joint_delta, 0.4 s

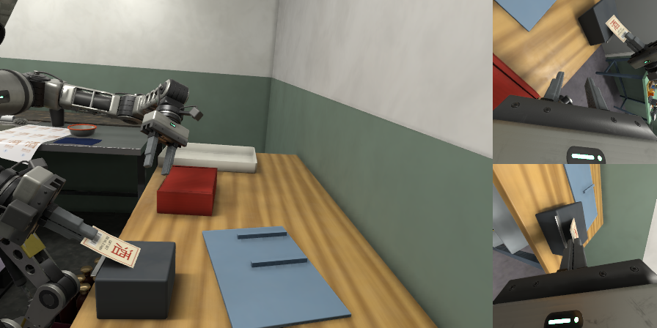R joints 109 70 -121 111 -135 26 -34, 564 -288 118, 82 25 -52, 50 14 86, 0. L joints 79 20 -62 69 -84 77 14, 558 -4 152, 6 -64 -76, -54 -67 51, 41. Torso joints 317. Base. Camera 893 -745 411, -16 94 -29, 98 18 7

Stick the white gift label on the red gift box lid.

R559492527581534603524499 L499611509541470480607459 B500500500
